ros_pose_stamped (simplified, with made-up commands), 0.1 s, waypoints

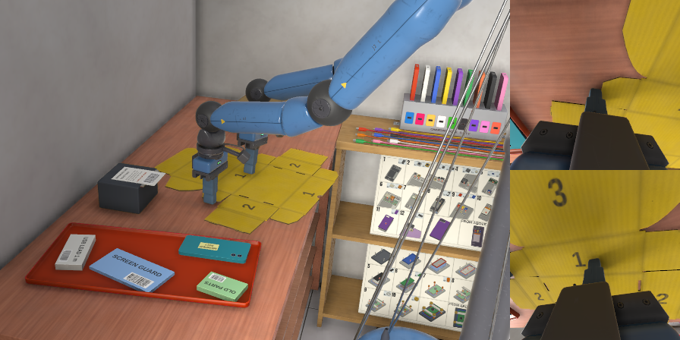R 588 -28 15, 0 17 -99, 1 -99 -17, 0. L 590 187 17, 0 0 -100, 1 -100 0, 0. Base. Camera -99 1320 725, 40 -81 -43, -89 -46 4
right_pose: {position: {x: 0.5885, y: -0.0281, z: 0.0154}, orientation: {x: -0.996, y: -0.004, z: -0.001, w: 0.084}}
right_gripper: {position: 0.0000}
left_pose: {position: {x: 0.5897, y: 0.1866, z: 0.0169}, orientation: {x: -1.000, y: -0.006, z: -0.001, w: 0.001}}
left_gripper: {position: 0.0000}
base: {forward: 0.0000, left: 0.0000, turn_left: 0.000}

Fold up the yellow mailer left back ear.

right_pose: {position: {x: 0.5870, y: -0.0276, z: 0.0101}, orientation: {x: -0.997, y: 0.000, z: -0.003, w: 0.083}}
right_gripper: {position: 0.0005}
left_pose: {position: {x: 0.5904, y: 0.1728, z: 0.0447}, orientation: {x: -0.996, y: -0.002, z: -0.003, w: -0.094}}
left_gripper: {position: 0.0003}
base: {forward: 0.0005, left: -0.0004, turn_left: 0.000}
